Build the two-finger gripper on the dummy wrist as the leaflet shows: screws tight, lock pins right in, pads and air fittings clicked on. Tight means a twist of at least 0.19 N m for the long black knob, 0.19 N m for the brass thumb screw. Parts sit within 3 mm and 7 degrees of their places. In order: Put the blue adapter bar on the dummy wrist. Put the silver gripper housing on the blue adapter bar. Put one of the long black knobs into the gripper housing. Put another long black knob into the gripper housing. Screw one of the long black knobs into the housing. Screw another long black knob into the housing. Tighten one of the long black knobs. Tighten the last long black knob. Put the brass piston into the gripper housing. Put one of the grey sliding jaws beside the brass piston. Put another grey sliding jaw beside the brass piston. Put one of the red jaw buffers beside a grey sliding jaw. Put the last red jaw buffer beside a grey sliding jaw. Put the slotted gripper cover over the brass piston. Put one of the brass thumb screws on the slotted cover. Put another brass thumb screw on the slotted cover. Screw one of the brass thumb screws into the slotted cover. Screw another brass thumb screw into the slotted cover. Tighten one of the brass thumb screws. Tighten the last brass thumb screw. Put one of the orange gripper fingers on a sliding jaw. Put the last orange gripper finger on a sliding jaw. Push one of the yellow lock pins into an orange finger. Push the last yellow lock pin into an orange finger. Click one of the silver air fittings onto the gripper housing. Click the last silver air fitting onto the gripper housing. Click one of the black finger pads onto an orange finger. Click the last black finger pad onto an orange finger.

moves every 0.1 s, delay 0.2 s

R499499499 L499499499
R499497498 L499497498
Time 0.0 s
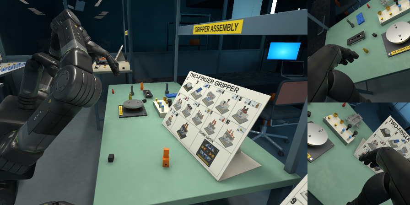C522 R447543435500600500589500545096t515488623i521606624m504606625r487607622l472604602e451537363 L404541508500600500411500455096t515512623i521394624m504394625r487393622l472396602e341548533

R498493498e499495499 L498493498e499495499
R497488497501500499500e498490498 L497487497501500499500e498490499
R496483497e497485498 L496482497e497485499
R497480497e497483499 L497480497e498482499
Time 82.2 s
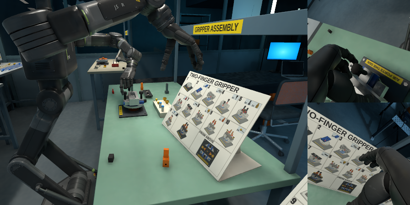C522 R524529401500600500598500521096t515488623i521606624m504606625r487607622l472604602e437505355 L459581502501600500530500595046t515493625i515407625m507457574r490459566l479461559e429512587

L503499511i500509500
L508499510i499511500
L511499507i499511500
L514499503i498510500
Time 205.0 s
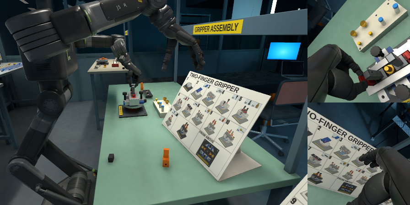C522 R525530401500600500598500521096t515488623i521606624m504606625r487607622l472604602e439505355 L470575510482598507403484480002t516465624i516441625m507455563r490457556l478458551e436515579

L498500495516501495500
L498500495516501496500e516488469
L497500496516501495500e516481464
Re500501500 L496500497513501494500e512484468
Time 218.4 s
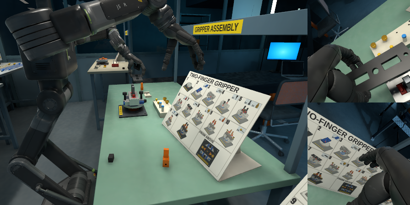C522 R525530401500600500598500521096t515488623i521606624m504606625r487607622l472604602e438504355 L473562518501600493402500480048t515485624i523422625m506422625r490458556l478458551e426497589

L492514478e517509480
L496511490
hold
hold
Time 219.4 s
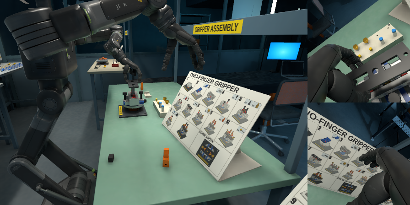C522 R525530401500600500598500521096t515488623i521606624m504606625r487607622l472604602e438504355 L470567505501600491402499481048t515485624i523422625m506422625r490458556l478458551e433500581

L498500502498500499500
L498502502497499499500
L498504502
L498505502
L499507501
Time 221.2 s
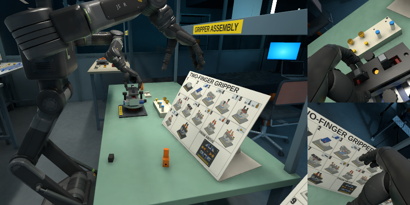C522 R525530401500600500598500521096t515488623i521606624m504606625r487607622l472604602e438504355 L469579505502599489402500480048t515485624i523422625m506422625r490457556l478459551e434509582

L500501501e501498498
L499500501
L497500501
L497500501
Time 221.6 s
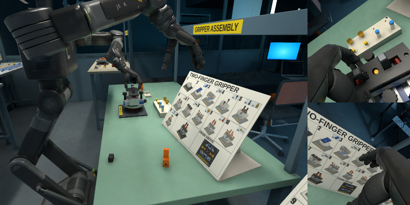C522 R525530401500600500598500521096t515488623i521606624m504606625r487607622l472604602e438504355 L470580505502599488402499480048t514485624i523422625m506422625r490457556l478459551e434509582

L499502501
L499505501
L499506501
L499506500
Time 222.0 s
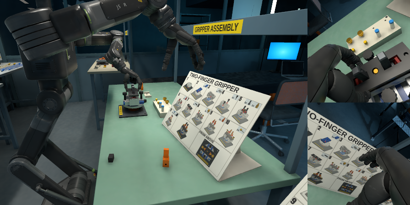C522 R525530401500600500598500521096t515488623i521606624m504606625r487607622l472604602e438504355 L469581505502599488402499480048t514485624i523422625m506422625r490457556l478459551e434510582

L499505500
L499503501
Lt504465490i498519496m500517496r500499500
hold
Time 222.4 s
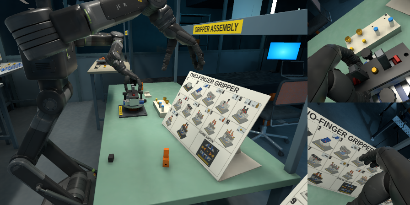C522 R525530401500600500598500521096t515488623i521606624m504606625r487607622l472604602e438504355 L469583505502599488402499480048t514485624i523422625m506422625r490457556l478459551e434512582

hold
L499500501t502482497i499509499m500509499
Lt499500500i501500500m499500500r500501500
Lt500501500i500499500m500499500
Lt500501500i500498500m500498500
Lt500501500i500498500m500498500
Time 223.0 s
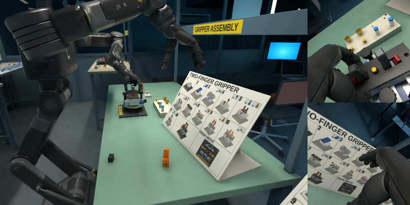C522 R525530401500600500598500521096t515488623i521606624m504606625r487607622l472604602e438504355 L470584505502599488402500480050t515487624i524421626m506421625r490457556l478459550e434512582

Lt500502500i500497500m500497500
Lt500509500i500492500m500492500r500501503l501502502
Lt500507500i500494500m500493500r500501504l501502505
Lt500504500m500497500r500503505l500501504
Lr500501506l500501506
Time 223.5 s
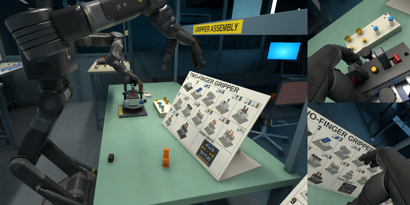C522 R525530401500600500598500521096t515488623i521606624m504606625r487607622l472604602e438504355 L469584505502599488402499480063t515492625i524415626m507415625r490458558l478460552e434512582

L498496501t500499500
L498490501r500499503l501500504
L499488501r500500502
L499491500
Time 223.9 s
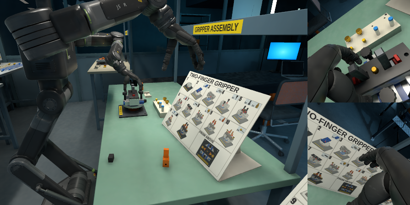C522 R525530401500600500598500521096t515488623i521606624m504606625r487607622l472604602e438504355 L469583505502599488402499480066t515494624i524413626m507413625r490460564l478461558e434512582

hold
hold
hold
hold
Lt500502500i499497500m499505499
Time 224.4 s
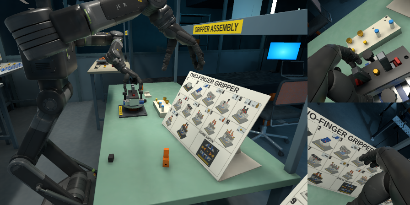C522 R525530401500600500598500521096t515488623i521606624m504606625r487607622l472604602e438504355 L469581505502599488402499480065t515494624i524413626m507413625r490460566l479461559e434510582

Lt500507500i496491500m498522490
Lt500514500i494487500m499536472
Lt501516499i494488499m500535460
Li495491498m503520461
Lm502507477
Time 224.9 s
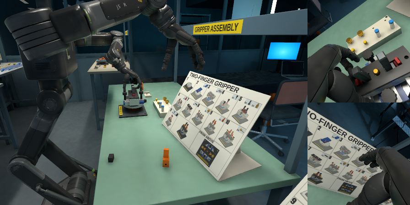C522 R525530401500600500598500521096t515488623i521606624m504606625r487607622l472604602e438504355 L469581505502599488402499480067t514504625i519401626m503444606r490460566l479461559e434510582

Lt500502499m500502493
Lm500500497
L499497501m500500498
L500487501
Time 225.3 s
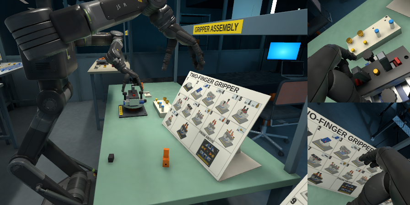C522 R525530401500600500598500521096t515488623i521606624m504606625r487607622l472604602e438504355 L469581505502599488402499480071t515511623i515395624m506457577r490460566l479461559e434510582

Re500501500 L501473502t500492502i500502501e499480500
L506459503502499500500t500486502i500508502
L514453505t500483501i500511501
L529461508503500500500t500488500i500512501
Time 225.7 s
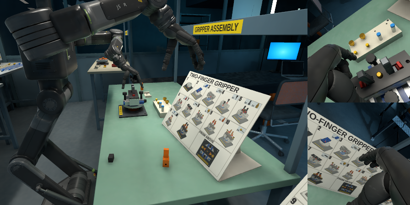C522 R525530401500600500598500521096t515488623i521606624m504606625r487607622l472604602e438504355 L470574506502599488402500480067t515508624i515396624m506456574r490460566l479461559e433507582

L543474513503500500500t500490500i500511500e498483499
L550495516503500501500t500488500i500511500e503496495
L552512517t500491500i500511500e507505491
L551524516502500500500i500511500e511515488
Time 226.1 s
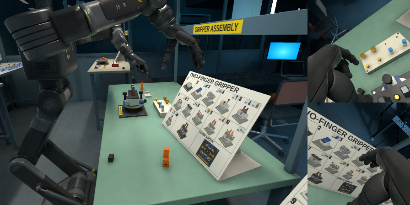C522 R525530401500600500598500521096t515488623i521606624m504606625r487607622l472604602e438504355 L483561509502600492402500480043t515492625i515411626m506456574r490460566l479461559e432497582

L550530515503500499500t500497500i500510500e513519485
L546535514503500499500i500505500e514523483
L542538513503500500500t500498500i500503500e514523480
L536540511503500499500t500497500
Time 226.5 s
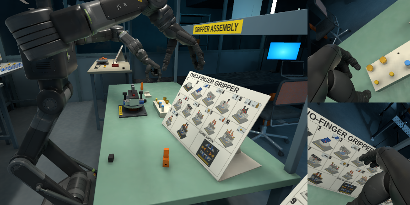C522 R525530401500600500598500521096t515488623i521606624m504606625r487607622l472604602e438504355 L503570516500600496402499479028t515484624i515425626m506456574r490460566l479461559e436501579

L530542510i500505499
L518540506502499499500t500489498i501512497m500500497r500500498l500500498
L510533504t500498500i500502500m499500500r500500501l500501500
L502521501i500496501m500500501r500500501l500500501
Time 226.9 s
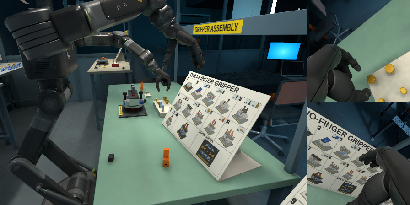C522 R525530401500600500598500521096t515488623i521606624m504606625r487607622l472604602e438504355 L518588520500600499402500479020t515479624i516431625m506456574r490460565l479461559e441513570

Ll500500501
Li499497500
hold
hold
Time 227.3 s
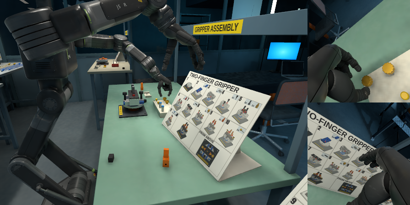C522 R525530401500600500598500521096t515488623i521606624m504606625r487607622l472604602e438504355 L519593521500600500402500479022t515479624i515427626m506456575r490460566l479461560e442517569

Re503505502 L499506500500501500500
L499513500500501501500t500496500i500502500
L498515500t500497500
L499508500t500493499i501506499m500500498r500500499l500500499
L499505501t499498500i500503500m499500500r499500500l501500500
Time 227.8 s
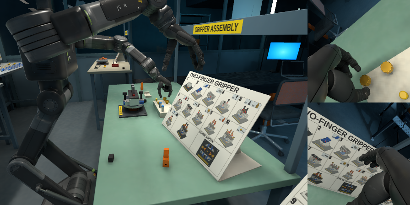C522 R525530401500600500598500521096t515488623i521606624m504606625r487607622l472604602e439505355 L519597520499600500402499479020t515477625i515428625m507456575r490460566l479461560e442520568

Lt500496499i501503499m500500499r500500499
L499499501t500501500i500499500m500500501r500500501l500500501
Lt500498500i500501500r501500500l499500500
Lt500495499i500505499m500500499r500500498l500500498
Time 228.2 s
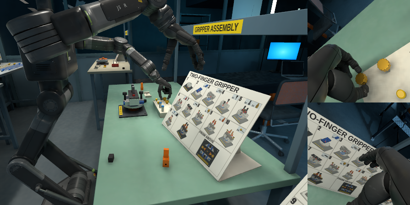C522 R525530401500600500598500521096t515488623i521606624m504606625r487607622l472604602e439505355 L519599520499600500402499479014t515473624i516432625m506457574r490460566l479461559e442521568

Lt500497501i499502501m500500501r499500500l501500500
Lt500497501i500502501r500500501
Lt500501500i500499500m500500501r500500501l500500501
Lt501495498i501504498m500500498r500500499l500500499
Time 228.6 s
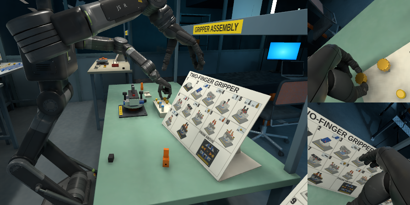C522 R525530401500600500598500521096t515488623i521606624m504606625r487607622l472604602e439505355 L519599520499600500402499479011t515471624i515433625m506457574r490460565l479461559e442521568

Lt501493497i501506498m500500497r500500497l500500497
Lt500497499i500502500m500500497
Lt500497500i500503500m500500497r500500497l501500497
L499497501m500500497r500500497
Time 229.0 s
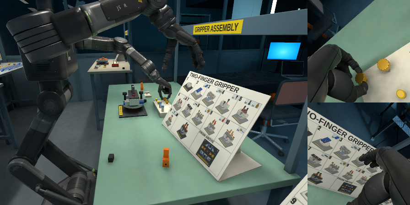C522 R525530401500600500598500521096t515488623i521606624m504606625r487607622l472604602e439505355 L519599520499600500402499479009t516469623i516434624m507457572r490460564l479461558e442521568

L499495501t500496499i500505499m500500497l501499498
L499492501t500494499i500505499m500500497r500499497l500499498
L499490501i500506499m500500497
L499487501m500500497l500499498
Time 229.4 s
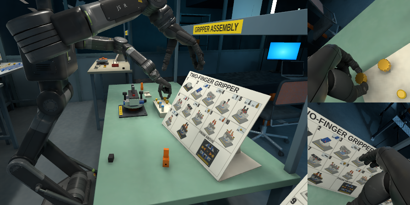C522 R525530401500600500598500521096t515488623i521606624m504606625r487607622l472604602e439505355 L519598520499600500402499479009t515470624i515434625m507456569r490460561l479460555e442521568

L499485500t500493498i501507498r500499498
L498488500t500492498i501508498m500499498
Ll500499499
L499498501m500499498r499499499
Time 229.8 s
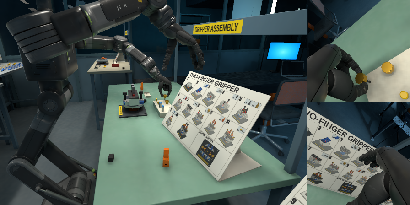C522 R525530401500600500598500521096t515488623i521606624m504606625r487607622l472604602e439505355 L519593520499600500402499479008t515469624i515435625m507456565r490459558l479459553e442518569

Lr499499499l500499499
Lt501491498r499499499
L498493500i502509498r500499499l500500499
L496482499500499500500r500499499e501488500
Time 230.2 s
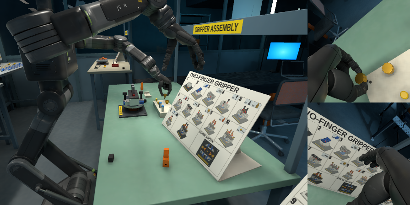C522 R525530401500600500598500521096t515488623i521606624m504606625r487607622l472604602e439505355 L519593520499600500402499479009t515469624i515435625m507455563r490458557l478458552e442518569

L491469495500498499500e501480501
L484462488499496499500t501491497i501510497m500500499
L475461480499495500500
L468464474499494500500t501490497
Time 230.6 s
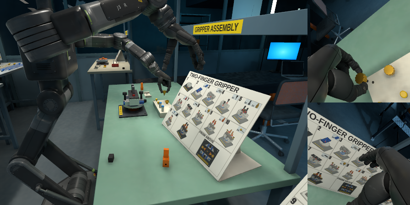C522 R525530401500600500598500521096t515488623i521606624m504606625r487607622l472604602e439505355 L517585519500600500403500478009t515469624i516435625m507455563r490457556l478458551e441514570

L462468469500494500500t501488497i501511497e503481492
L459475467500494500500t501487497i501512497e505484488
L458479465500495500500i502512497e507484482
L457483464499495500500
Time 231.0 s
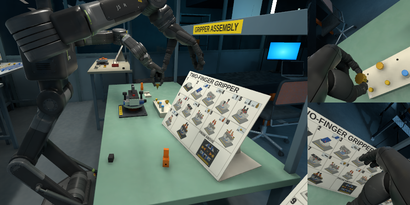C522 R525530401500600500598500521096t515488623i521606624m504606625r487607622l472604602e438505355 L505572508501600499405501470008t515469624i515435625m507455562r490457556l478458551e442506569

L456486464499494500500
L455490463499494500500
L456499464500494501500e511499466
L460510467500495501500
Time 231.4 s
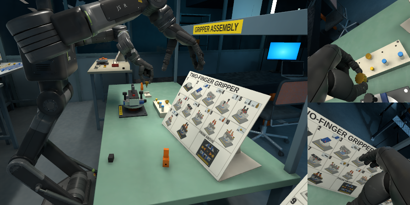C522 R525530401500600500598500521096t515488623i521606624m504606625r487607622l472604602e439505355 L489566494502600498407501463008t515468624i516435625m507455562r490457556l478458551e445502562

L470518476500495500500
L481524486
L491521495499498500500
L496512499
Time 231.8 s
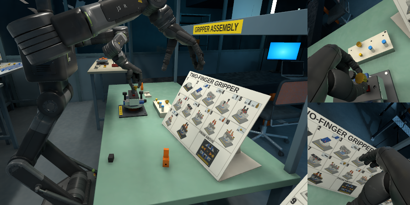C522 R525530401500600500598500521096t515488623i521606624m504606625r487607622l472604602e439506355 L475570482502600498410501456008t515468624i516435625m507455562r490457556l478458551e449504550

hold
hold
hold
L498500500501500500500
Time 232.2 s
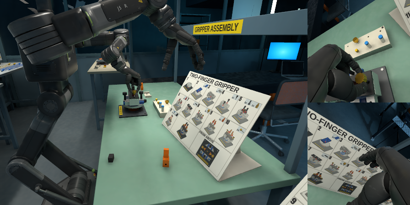C522 R525530401500600500598500521096t515488623i521606624m504606625r487607622l472604602e439506355 L474575481502600497411500455008t515468624i516435625m507455562r490457556l478458551e449508548

L498502500
L498503501
L499503501
L499502501
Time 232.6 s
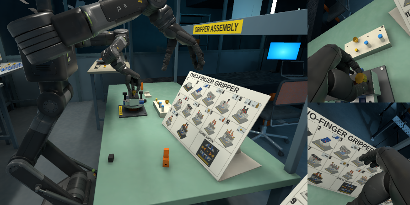C522 R525530401500600500598500521096t515488623i521606624m504606625r487607622l472604602e439506355 L474576480502600498411501455008t515468624i516435625m507455562r490457556l478458551e450508547

L499502501
hold
hold
hold
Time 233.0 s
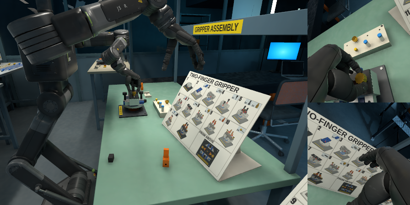C522 R525530401500600500598500521096t515488623i521606624m504606625r487607622l472604602e439506355 L474577480502600498411501455008t515468624i516435625m507455562r490457556l478458551e450509547

L499500501501500501500
L499502501
L499503501
L499502501
hold
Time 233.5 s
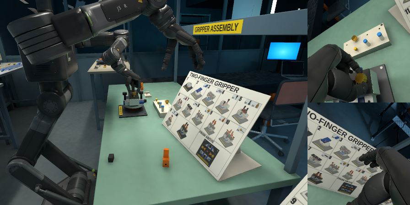C522 R525530401500600500598500521096t515488623i521606624m504606625r487607622l472604602e439506355 L474578480501600499411500455008t515469624i516435625m507455562r490457556l478458551e450509546

hold
L499500501501517500500
L498501501502534501500e495489523
L498500502501544500500
L498500502500545500500
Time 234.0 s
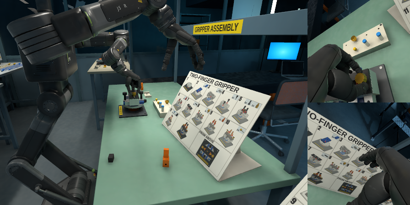C522 R525530401500600500598500521096t515488623i521606624m504606625r487607622l472604602e439506355 L474578480501600499408500461008t515469624i516436625m507455562r490457556l478458551e450509547

L499500502500546500500e487492537
L499501502500546500500e487489531
L499500502500546500500
L499500502499543500500
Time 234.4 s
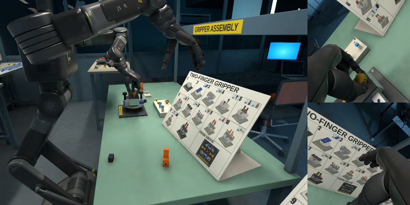C522 R525530401500600500598500521096t515488623i521606624m504606625r487607622l472604602e439506355 L474578480500600501404500527008t516469625i516436625m507455562r490457556l478458551e444503564

L499501502499528500500
L499500501499512500500
hold
L499500501
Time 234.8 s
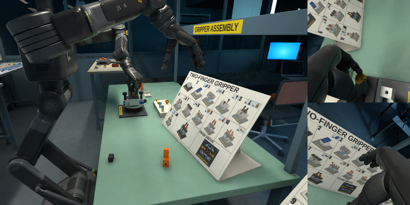C522 R525530401500600500598500521096t515488623i521606624m504606625r487607622l472604602e439505355 L474578481501600500426500567008t516469625i516436625m507455562r490457556l478458551e441500569

hold
Lt500494498i500506498
L499500501500501500500t500501500i500501500
Li500499500
Lt500501500i501498500
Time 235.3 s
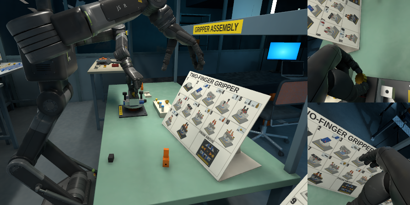C522 R525530401500600500598500521096t515488623i521606624m504606625r487607622l472604602e439505355 L474578481500600500427500569009t516469625i515436625m507455562r490457556l478458551e441500570

Lt500502500i500498500
Lt500503500i500497500
L499493501500499500500t500507500i500494500m500501504r500502503l501502502
L500482501500497500500i500496500m500501506r500503504l501502503e498486498
L506469504500492499500t499505500i499496500m500500506r500503504l501502506e495477501
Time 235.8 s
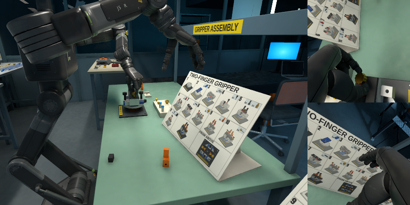C522 R525530401500600500598500521096t515488623i521606624m504606625r487607622l472604602e439505355 L474578481500600500428500569013t516472625i516433625m507455562r490457556l478458551e441500570

L514461509500486500500t499503500m500500506r500501505e493473501
L527465516500481500500m499500506r500500504l500501503e494479501
L539479522500478500500i500499500r500499503l500500502e497489500
L547496526500477500500r500500502l500500502e502501497
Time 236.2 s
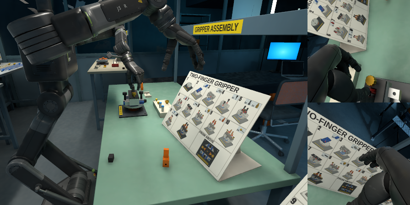C522 R525530401500600500598500521096t515488623i521606624m504606625r487607622l472604602e439506355 L478566483500600500419500559022t515479625i515427625m507456570r490460562l479461557e438490570

L549509527500478500500m500500501r500500502e506509493
L548518526500478500500r500500502
L546524525500477500500
L543526524500478499500
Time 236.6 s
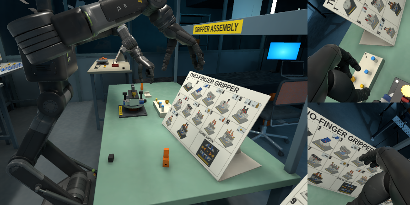C522 R525530401500600500598500521096t515488623i521606624m504606625r487607622l472604602e439506355 L496566493500600500405500532023t515480625i515426625m506457574r490460565l479461559e440493568

L541531523501478499500e512524482
L536535521501478499500e512525479
Re500499500 L531538517500479499500e512527476
L522538513500483499500
